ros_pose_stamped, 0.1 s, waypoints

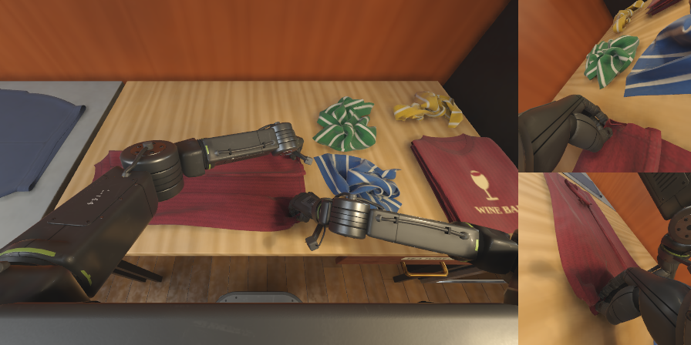R 358 -109 798, 0 0 -100, 83 56 0, 0, tips 14 37 102, 18 50 106, 4 48 105, -11 45 103, -24 45 92. L 568 -115 795, 0 -1 -100, -88 48 0, 0, tips 15 -40 101, 18 -51 105, 2 -49 105, -11 -45 102, -23 -46 92. Base. Head 0 56. Camera 125 -2 1370, 56 0 -83, 0 -100 0
right_pose: {position: {x: 0.3582, y: -0.1094, z: 0.7975}, orientation: {x: 0.467, y: 0.884, z: 0.001, w: 0.001}}
right_gripper: {position: 0.0000}
right_thumb: {thumb_x: 0.0141, thumb_y: 0.0366, thumb_z: 0.1023}
right_index: {index_x: 0.0182, index_y: 0.0504, index_z: 0.1057}
right_middle: {middle_x: 0.0038, middle_y: 0.0480, middle_z: 0.1049}
right_ring: {ring_x: -0.0109, ring_y: 0.0455, ring_z: 0.1030}
right_little: {little_x: -0.0236, little_y: 0.0449, little_z: 0.0920}
left_pose: {position: {x: 0.5676, y: -0.1154, z: 0.7947}, orientation: {x: 0.510, y: -0.860, z: 0.003, w: 0.002}}
left_gripper: {position: 0.0000}
left_thumb: {thumb_x: 0.0147, thumb_y: -0.0395, thumb_z: 0.1008}
left_index: {index_x: 0.0180, index_y: -0.0513, index_z: 0.1051}
left_middle: {middle_x: 0.0024, middle_y: -0.0491, middle_z: 0.1048}
left_ring: {ring_x: -0.0109, ring_y: -0.0445, ring_z: 0.1024}
left_little: {little_x: -0.0231, little_y: -0.0457, little_z: 0.0921}
base: {forward: 0.0000, left: 0.0000, turn_left: 0.000}
head: {pan: 0.001, tilt: 0.979}

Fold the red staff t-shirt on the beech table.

right_pose: {position: {x: 0.3567, y: -0.0990, z: 0.8224}, orientation: {x: 0.472, y: 0.882, z: -0.001, w: -0.002}}
right_thumb: {thumb_x: 0.0190, thumb_y: 0.0715, thumb_z: 0.0782}
right_index: {index_x: 0.0161, index_y: 0.0243, index_z: 0.0926}
right_middle: {middle_x: 0.0041, middle_y: 0.0366, middle_z: 0.0995}
right_ring: {ring_x: -0.0106, ring_y: 0.0423, ring_z: 0.1021}
right_little: {little_x: -0.0226, little_y: 0.0439, little_z: 0.0920}
left_pose: {position: {x: 0.5692, y: -0.1039, z: 0.8226}, orientation: {x: 0.511, y: -0.859, z: 0.003, w: 0.002}}
left_thumb: {thumb_x: 0.0190, thumb_y: -0.0689, thumb_z: 0.0798}
left_index: {index_x: 0.0162, index_y: -0.0277, index_z: 0.0937}
left_middle: {middle_x: 0.0037, middle_y: -0.0363, middle_z: 0.0988}
left_ring: {ring_x: -0.0109, ring_y: -0.0435, ring_z: 0.1024}
base: {forward: 0.0003, left: 0.0004, turn_left: 0.000}
head: {pan: 0.001, tilt: 0.975}
